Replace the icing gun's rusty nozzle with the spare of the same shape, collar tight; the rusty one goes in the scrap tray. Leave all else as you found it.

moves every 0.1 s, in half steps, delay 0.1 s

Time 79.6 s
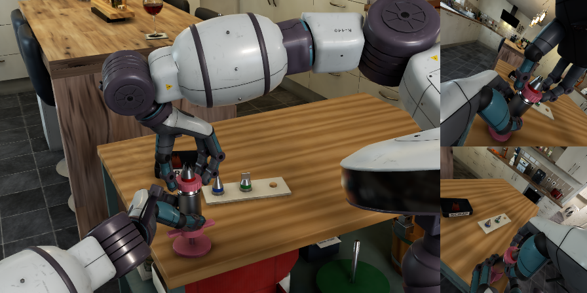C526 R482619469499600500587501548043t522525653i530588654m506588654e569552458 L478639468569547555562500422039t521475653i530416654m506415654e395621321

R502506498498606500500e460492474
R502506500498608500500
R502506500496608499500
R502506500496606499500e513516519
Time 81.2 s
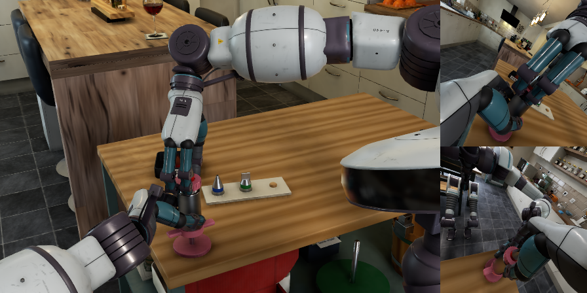C526 R483620468500600501471501404046t522523654i530589655m506589655e591559469 L478639468569547555562500422039t521474653i530416654m506415654e395621321

R498502500500412500500t500492500i500508500m500508500
R498502500500392500500t500495500i500507500m500507500
R498502502500384500500t500498500e401518476
R498500502502388498500e414484460
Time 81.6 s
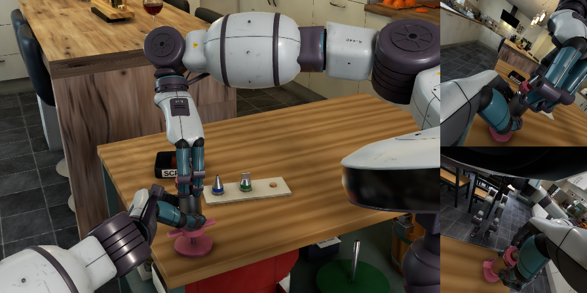C526 R483620469499600500525500403060t522517654i530597655m506597655e577565468 L478639468569547555562501422039t522474653i530415654m506415654e395621322

R498500498502400498500t500501500e428434438
R498500498504408499500i499500500e442410426
R498498500504404499500e460418432
R498500502504394499500e478444453
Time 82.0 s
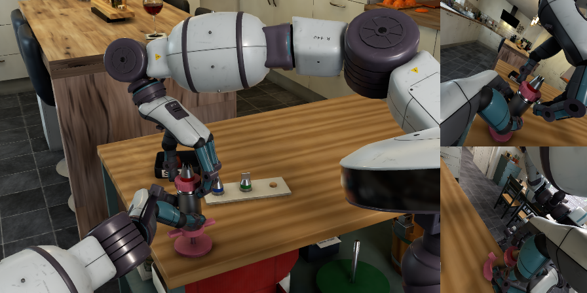C526 R483620469498600499583501444060t522517654i530598655m506598655e563556458 L478639468569547555562501422039t522474653i530415654m506415654e395621321

R498498502502386498500
R498498502502384498500e526468491
R498498502504384501500
R498498500504382503500e562466505
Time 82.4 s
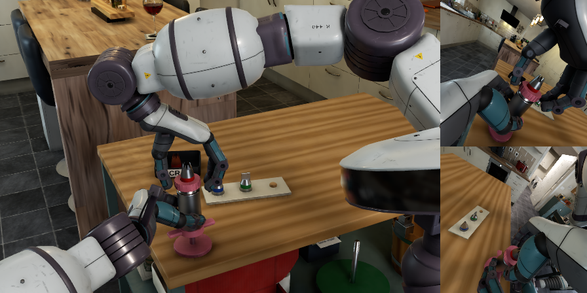C526 R482620469500600499598501518060t522517654i530598655m506598655e563547452 L478639468569547555562501422039t522475653i530416654m506415654e395621321

R498498498502382500500
R498496498502384500500e592508541
R498498500502384502500e604546566 Lt502467491
R500500502501384504500t500501500i500499500m500499500e613564572
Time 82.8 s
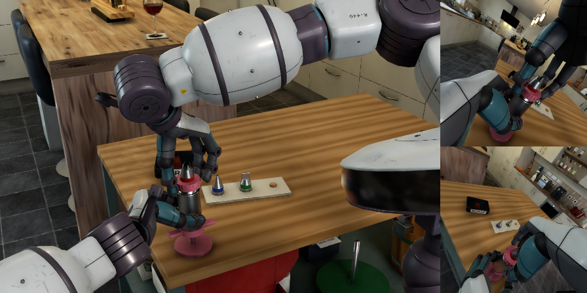C526 R482620469501600499554500584060t522517654i530598655m506598655e577544456 L478639468569547555562501422039t522474653i529415654m506415654e395621321

R500498502502384502500t500504500i500496500m500495500
R500496498500384502500t500505500i500495500
R499496496500396502500t500505500i500495500m500495500e603574547
R500498498499416504500t500505500i500495500m500495500e582584543
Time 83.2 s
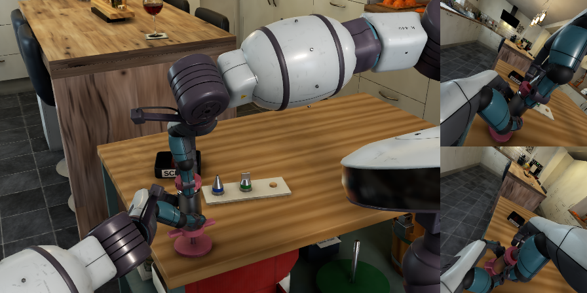C526 R481620469502600500475501597054t522520654i530595655m506595655e599555468 L478639468569547555562501422039t522474653i530415654m506415654e395621321

R502502502499446504500t500504500i500495500m500495500
Rt499504500i500495500m500495500
R498498500500494502500t499500500i500495500m500494500
Rt499504499i500498499m500499499
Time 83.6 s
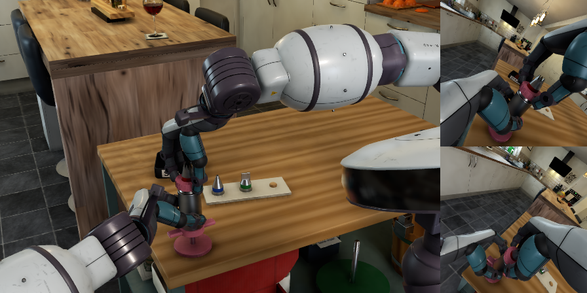C526 R481620469501600500438500579045t522524654i529589655m506589655e610566474 L478639468569547555562501422039t522475653i529416654m506415654e395621321

R500500500t500509498i500496499m500498499
R502500500500518500500t500515497i500494498m500498498
R500500500500542500500i500492499m500496499
R498500500498570500500t500514498m501495499
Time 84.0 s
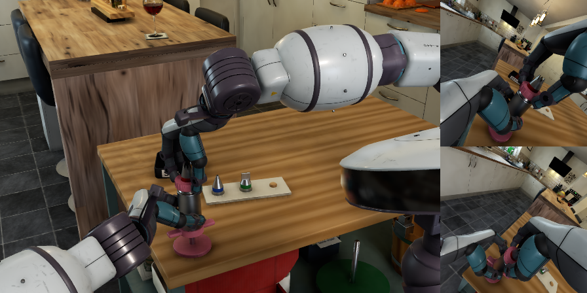C526 R481620469500600500441500581043t522525653i530588654m505589655e610566474 L478639468569547555562501422039t522474653i529415654m506415654e395621321

R498500502498592498500t501513498m501494499
R500502502500604498500e396456467
R500502502501606496500 Lt501467491
R502502500501608496500
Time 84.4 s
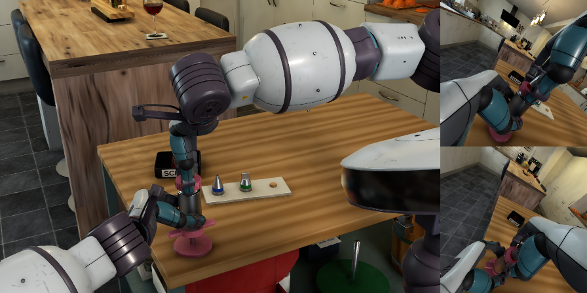C526 R481620469499600499496501600042t521525653i530588655m506589655e594559469 L478639468569547555562500422039t522475653i529416654m506415654e395621321

R502504500499608496500e401484466
R502504500499608496500e409470455
R502504500498606498500e418474457
R502504498498606498500e429476456
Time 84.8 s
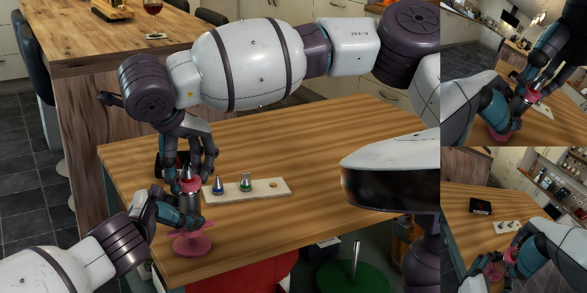C526 R482620469499600500566501575042t522525653i530588655m506589655e575554462 L478639468569547555562500422039t521475653i529416654m506415654e395621321

R502504500498608498500e437472454
R502504500498608498500e446478460
R500504498498606500500e463496479
R502504498498606500500
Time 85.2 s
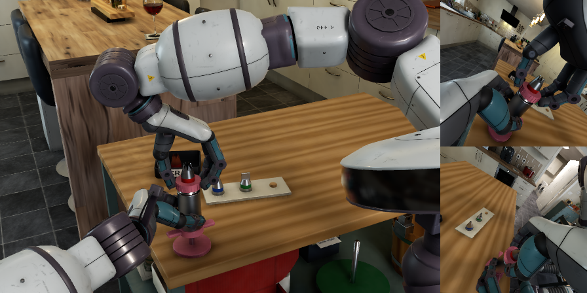C526 R482620469499600501600500508042t522525653i530588655m506588655e563549453 L478639468569547555562500422039t521475653i529416654m506415654e395621321

R502504500496606499500e503522515
R502504500496606501500
R500504500498604502500
R500504498498604502500e563526546
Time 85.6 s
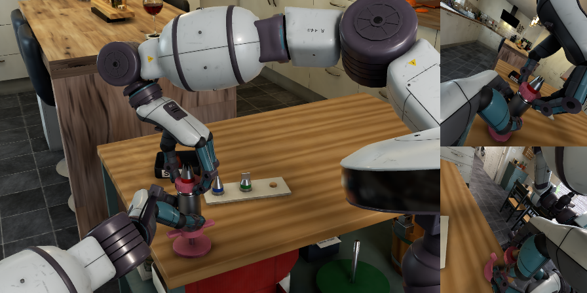C526 R483620469500600501578501438042t522525653i530588655m506588655e562551454 L478639468569547555562500422039t521475653i529416654m506415654e395621321

R500504500498604502500e588548565
R500502502498602502500e603560570
R502502502497594504500t501513498m500496499e603548558
R500502500497576504500t501506499i500496499m500498499
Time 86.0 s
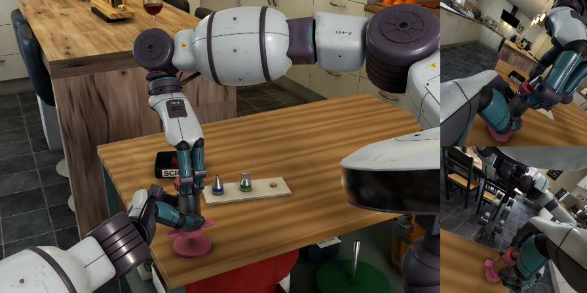C526 R482620469501600502517501401042t522525653i530588655m506588655e577559465 L478639468569547555562500422039t521474653i529416654m506415654e395621321

R498500500497558504500t500499500i500500501m500499500
R498500500500538502500i500501500m500501500
R500502502500522502500
R500502502500498502500t500499500i500501500m500501500
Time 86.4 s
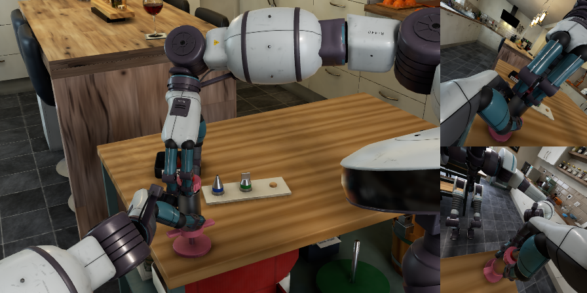C526 R482620468501600500474501404045t522523653i530589655m506589655e590560469 L478639468569547555562500422039t521474653i529415654m506415654e395621321

R500502502500470502500i500502500m500502500
R500502500500436502500t500495500i500506500m500506500
R498502500500408500500t500493500i500509500m500508500
R498502502502390500500t500495500i500507500
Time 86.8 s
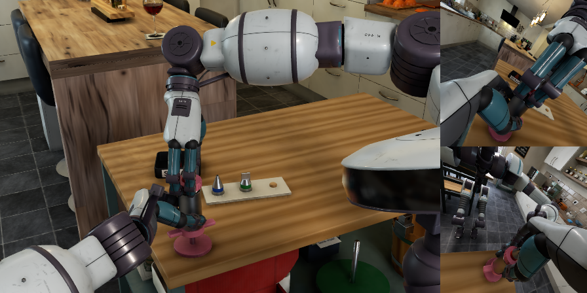C526 R483621469500600500492500400049t522522653i530592655m506592655e586562469 L478639468569547555562500422039t521474653i529415654m506415654e395621322

R498502500502384498500t499498500e405512473
R498500500502390498500e417474456
R498500500502402498500t500501500e428428436
R498498500502410498500t500501500e444410427
